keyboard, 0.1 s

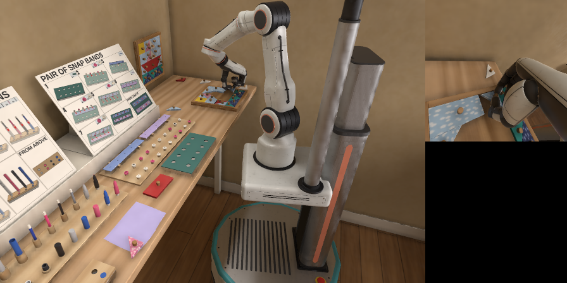R 106 609 1471, -1 99 12, 90 -5 44, 0, tips 24 51 154, 26 81 156, 9 62 99, -14 58 88, -30 57 79. Base. Camera 640, 0 54 84, 100 0 0

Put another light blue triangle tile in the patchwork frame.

> d1 f3 w1
